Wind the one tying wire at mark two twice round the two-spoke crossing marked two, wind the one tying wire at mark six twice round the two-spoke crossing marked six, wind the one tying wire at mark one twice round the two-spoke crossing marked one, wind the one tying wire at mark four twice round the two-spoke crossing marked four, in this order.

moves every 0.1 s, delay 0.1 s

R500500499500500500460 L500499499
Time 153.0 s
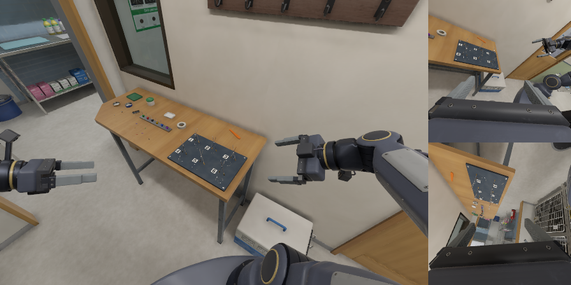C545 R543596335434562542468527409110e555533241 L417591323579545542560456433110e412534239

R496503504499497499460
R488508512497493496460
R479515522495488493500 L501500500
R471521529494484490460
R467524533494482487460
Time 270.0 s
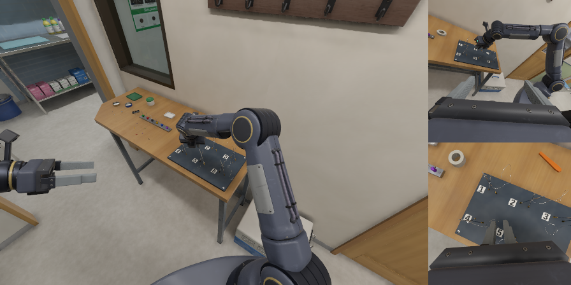C545 R476650404504591542600500491015e523560330 L418591323579545542560456433110e412534238

R500500500501500500485
hold
R500500499
R500499497500499500500
R496499490499498500500
R490500482499497501500
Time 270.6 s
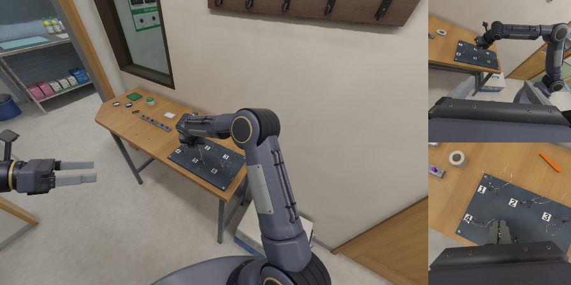C545 R476650404504591542600500491000e523560330 L418591323579545542560456433110e412534238

R480501475499496501500
R470501473499494500500
R461501478499491500500
R456502487499488500500e482513504
R456501500500486500500e483520510
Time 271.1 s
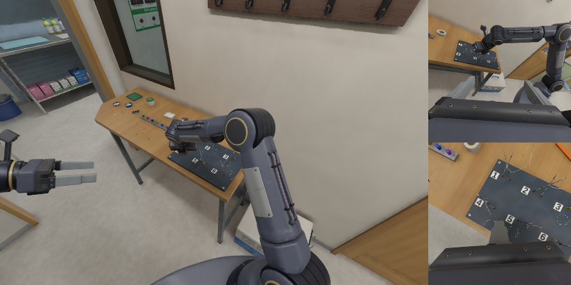C545 R463651393500591541600500501000e518559327 L418591323579545542560456433110e412534238

R457500511501484500500
R461499522502483501500
R466499530502484501500
R476499537503485501500
R487499541503487502500
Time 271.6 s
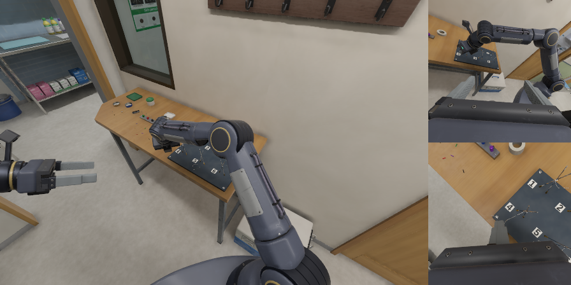C545 R442651400489591540596500528000e509572333 L418591323579545542560456433110e412534238

R499499545504490502500
R509498544505493502500
R520498540505496502500
R529498535504498502500
R537499527
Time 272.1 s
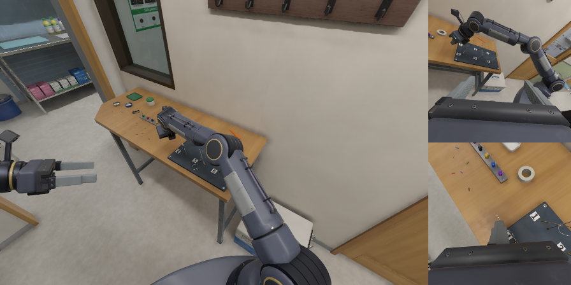C545 R442651422480588543590500543000e507589339 L418591323579545542560456433110e412534238

R541499518
R545498507500501501500
R547498498499503500500
R544499486498506499500e536472498
R540500477496509498500
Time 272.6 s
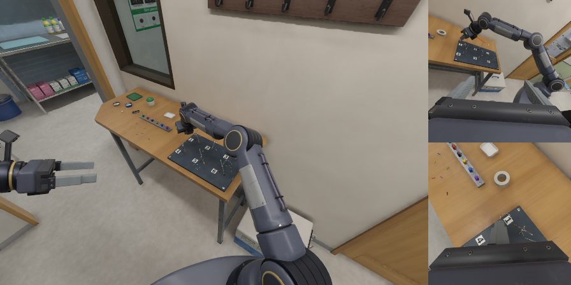C545 R463651430479587545591500542000e522583343 L418591322579545542560456433110e412534238

R535499468496513499500
R527499463496515499500
R517499459497517499500
R509499459497518499500
R502499466498516499500
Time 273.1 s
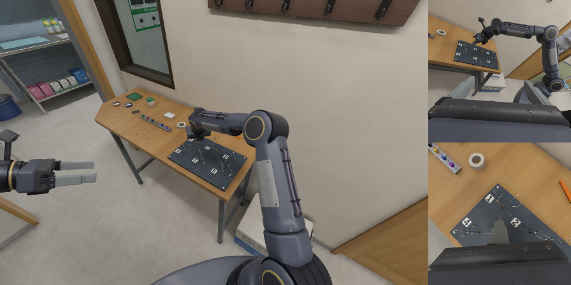C545 R478651414491590543598500521000e532566336 L418591323579545542560456433110e412534238

R500499477499512499500
R499499488499506500500
hold
hold
hold
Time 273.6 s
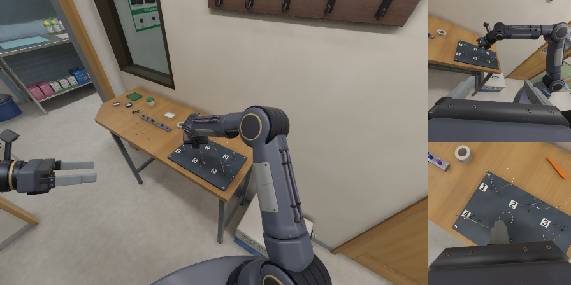C545 R478651404498591542600500503000e528560331 L418591323579545542560456433110e412534238

hold
hold
R502499503503503500500
R503499508506507500500
R503500514509511499500
R503500518511513499500
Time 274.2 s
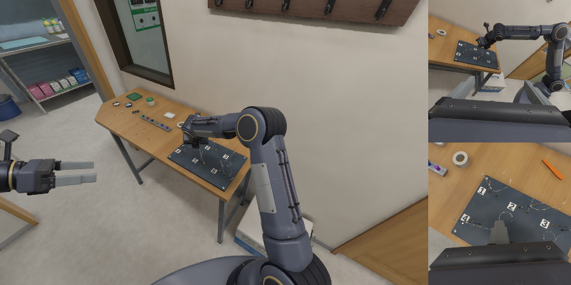C545 R479651406500589545600500499000e526559330 L418591323579545542560456433110e412534238

R501499520512514499500
R498499521512514498500e472513500
R495499520512514497500
R493500519512514497500
R487499520511513497500
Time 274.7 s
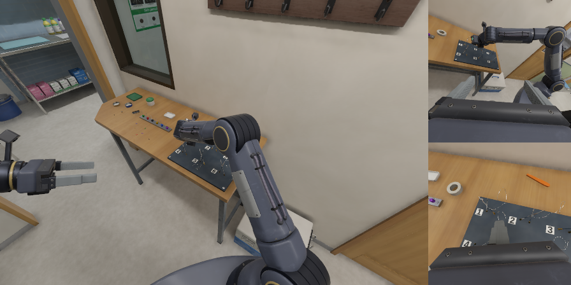C545 R478651417518577561596499472000e512565329 L418592323579545542560456433110e412534238

R481499522510510497500
R474500522507504498500
R469501520503497499500
R471500514500490500500
R474500509498484501500
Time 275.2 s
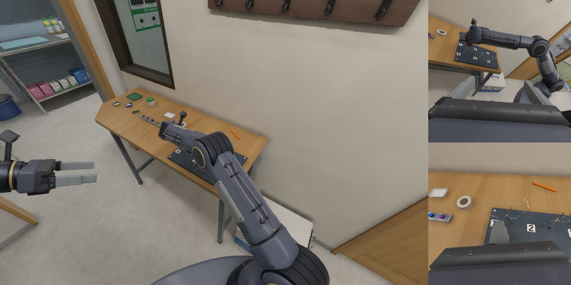C545 R466652428526569568594500465000e498582331 L418592323579545542560456433110e412534238

R478499504498481501500
R480499501497481501500
R484499499497485501500
R488499499497489501500
R494500498
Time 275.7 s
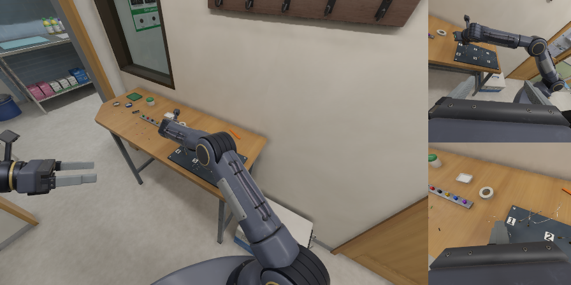C545 R455652430505572569600500493000e500583334 L418591323579545542560456433110e412534238

hold
R501499499500499500500
hold
hold
R501499499
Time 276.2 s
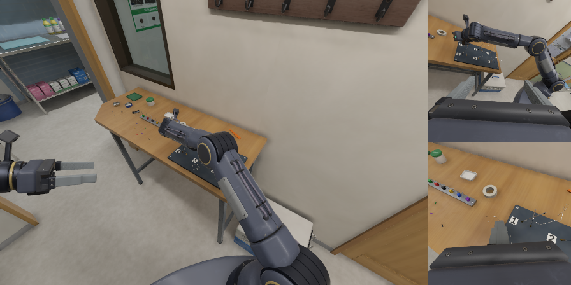C545 R453652430502573568600500497000e501583334 L418591323579545542560456433110e412534238

hold
R499499498499498500500
R495499497498494500500
R491499496496490500500
R487500494494486498500
R486499492493483497500
R485500490493482496500
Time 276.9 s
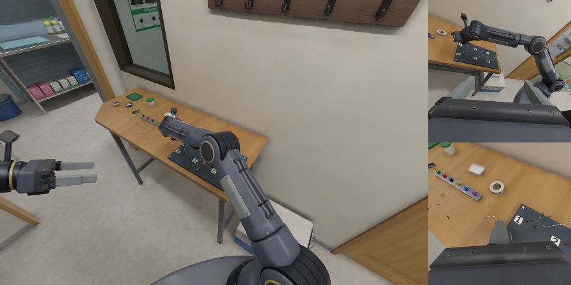C545 R450652429496576565600499507000e504584336 L418591323579545542560456433110e412534238

R485499488493482495500
R485501485494482494500
R486500483495482494500
R488500481496482493500
R491499482497482492500
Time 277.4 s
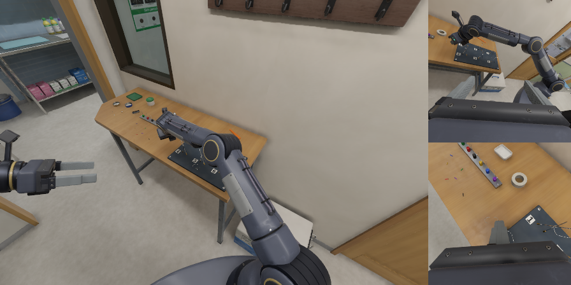C545 R441652422484585551591492541000e505587337 L418591323579545542560456433110e412534238

R494499483498482491500
R496499484499482491500
R497500484500482492500
R498500485501482492500
R499500485501482492500
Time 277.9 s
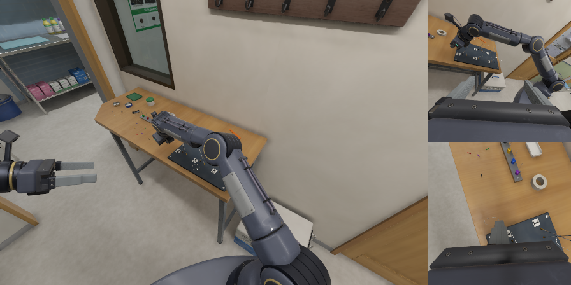C545 R437653414482589543571481568000e505585337 L418591323579545542560456433110e412534238

R500500485501482491500
R501500485501483492500e505497501
R502500484501483492500e507497502
R504500485501483492500e507494500
R505499485501482491500e506493499
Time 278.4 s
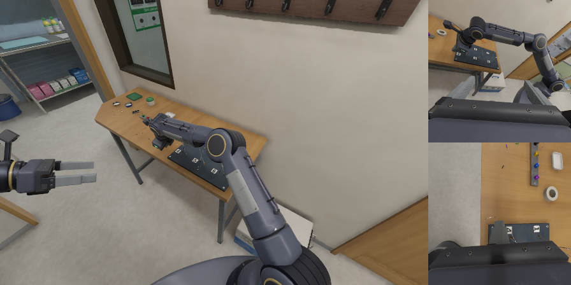C545 R437653406483590539543471586000e508581337 L418591323579545542560456433110e412534238

R505500485502482491500
R506500486502482492500
R507500486502483492500
R508500487502483492500
R509500487502482491500
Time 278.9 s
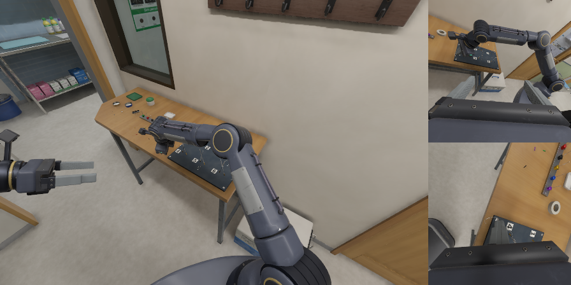C545 R439653399485592537509464593000e511577336 L418591323579545542560456433110e412534238

R510500488502482491500
R510499489502482491500
R511500489502482492500
R511500490502483492500
R512500491502483491500
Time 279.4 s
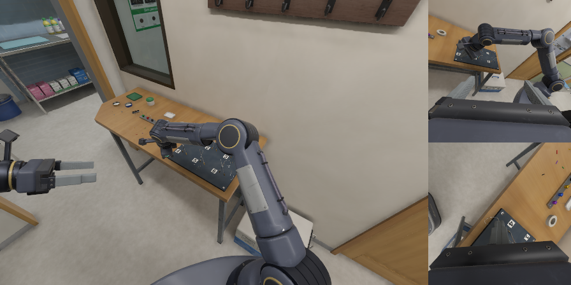C545 R444653394487592536474462589000e515573336 L418591323579545542560456433110e412534238

R513500492502483491500
R514500492502483491500
R514500493502483490500
R514500494502483489500
R515500494502484488500
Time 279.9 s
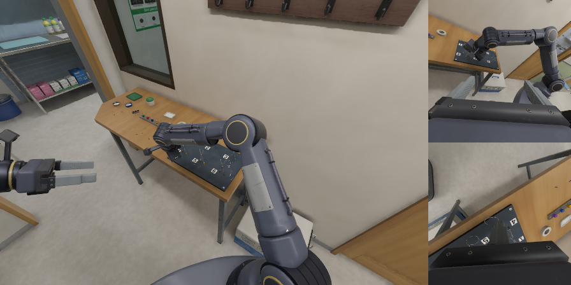C545 R450654390492593536443466575000e519569335 L418591323579545542560456433110e412534238

R517500495501484488500
R518500497501484488500
R519500499500485488500
R520500500499485488500
R520500502498485488500e507503504
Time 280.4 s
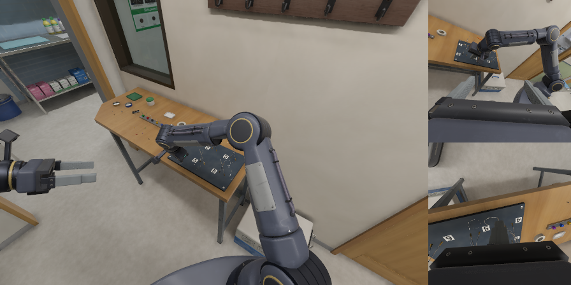C545 R458654388501593537418480554000e522567335 L418591323579545542560456433110e412534238

R522500505498485487500e506505505
R523499508497486487500
R524499512496486487500
R523499516495485488500
R521500520496484491500
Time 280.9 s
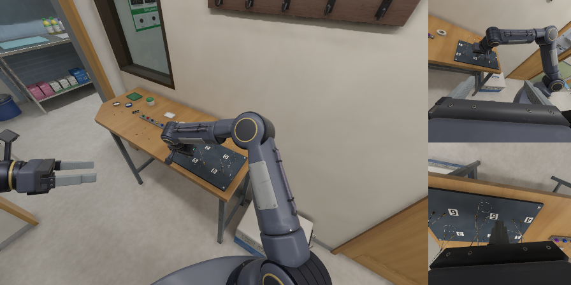C545 R469654392513593534405502531000e525569337 L418591323579545542560456433110e412534238

R518499525496483493500
R515499529496481494500
R509499529497483496500
R504499525499487498500
R501499518500491499500
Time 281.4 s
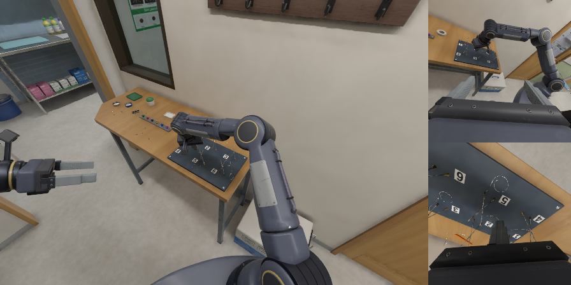C545 R476654405515594531401515500000e527575340 L418591323579545542560456433110e412534238

hold
hold
hold
hold
R501499499500500500514
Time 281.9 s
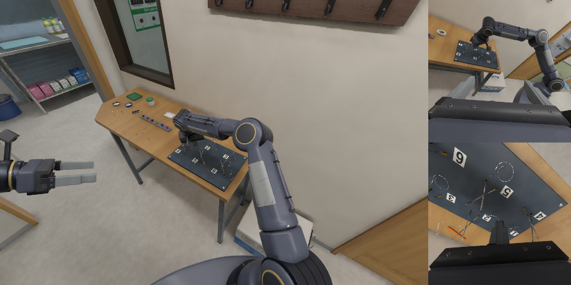C545 R476654409513594532402516492000e527578342 L418591323579545542560456433110e412534238

hold
hold
hold
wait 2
R501498499
R502494496
